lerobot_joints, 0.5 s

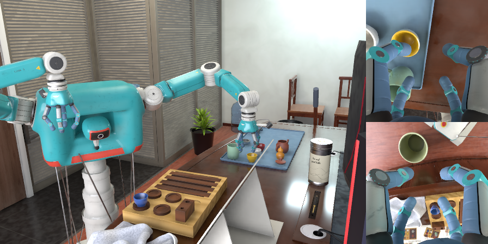R joints 106 56 -55 122 122 -101 20, 310 -137 280, -1 0 -100, 24 97 0, 51, tips 0 -32 123, 32 0 123, 0 32 123, -32 0 123. L joints 38 108 -50 97 -73 72 2, 359 596 82, 0 0 -100, 100 -2 0, 58, tips 0 36 123, 36 0 123, 0 -36 123, -36 0 123. Torso joints 328. Base. Camera 1416 -214 564, -87 41 -26, 44 90 -3
{"right_j1.pos": 105.6, "right_j2.pos": 55.7, "right_j3.pos": -55.2, "right_j4.pos": 121.8, "right_j5.pos": 121.6, "right_j6.pos": -101.4, "right_j7.pos": 19.6, "right_grip.pos": 40, "right_thumb_x.pos": 0.0, "right_thumb_y.pos": -32.2, "right_thumb_z.pos": 123.0, "right_index_x.pos": 32.0, "right_index_y.pos": 0.0, "right_index_z.pos": 122.9, "right_middle_x.pos": 0.0, "right_middle_y.pos": 32.0, "right_middle_z.pos": 122.9, "right_ring_x.pos": -32.0, "right_ring_y.pos": 0.0, "right_ring_z.pos": 122.9, "left_j1.pos": 37.6, "left_j2.pos": 108.4, "left_j3.pos": -49.6, "left_j4.pos": 97.3, "left_j5.pos": -73.4, "left_j6.pos": 72.2, "left_j7.pos": 1.6, "left_grip.pos": 46, "left_thumb_x.pos": 0.0, "left_thumb_y.pos": 35.8, "left_thumb_z.pos": 123.1, "left_index_x.pos": 36.1, "left_index_y.pos": 0.0, "left_index_z.pos": 122.9, "left_middle_x.pos": 0.0, "left_middle_y.pos": -35.8, "left_middle_z.pos": 123.2, "left_ring_x.pos": -35.9, "left_ring_y.pos": 0.0, "left_ring_z.pos": 123.0, "t1.pos": 327.9, "forward.pos": 0.0, "left.pos": 0.0, "turn_left.pos": 0.0}

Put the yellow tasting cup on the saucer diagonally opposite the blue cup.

{"right_j1.pos": 105.6, "right_j2.pos": 55.7, "right_j3.pos": -55.2, "right_j4.pos": 121.9, "right_j5.pos": 121.6, "right_j6.pos": -101.4, "right_j7.pos": 19.7, "right_grip.pos": 41, "right_thumb_x.pos": 0.0, "right_thumb_y.pos": -32.1, "right_thumb_z.pos": 123.5, "right_index_x.pos": 32.3, "right_index_y.pos": 0.0, "right_index_z.pos": 123.0, "right_middle_x.pos": 0.0, "right_middle_y.pos": 32.3, "right_middle_z.pos": 123.0, "right_ring_x.pos": -32.3, "right_ring_y.pos": 0.0, "right_ring_z.pos": 123.0, "left_j1.pos": 34.4, "left_j2.pos": 109.1, "left_j3.pos": -52.0, "left_j4.pos": 91.9, "left_j5.pos": -70.6, "left_j6.pos": 68.6, "left_j7.pos": -6.7, "left_grip.pos": 46, "left_thumb_x.pos": 0.0, "left_thumb_y.pos": 35.7, "left_thumb_z.pos": 123.0, "left_index_x.pos": 35.8, "left_index_y.pos": 0.0, "left_index_z.pos": 122.9, "left_middle_x.pos": 0.0, "left_middle_y.pos": -35.8, "left_middle_z.pos": 123.1, "left_ring_x.pos": -35.6, "left_ring_y.pos": 0.0, "left_ring_z.pos": 122.9, "t1.pos": 327.9, "forward.pos": -0.1, "left.pos": 0.0, "turn_left.pos": 0.0}
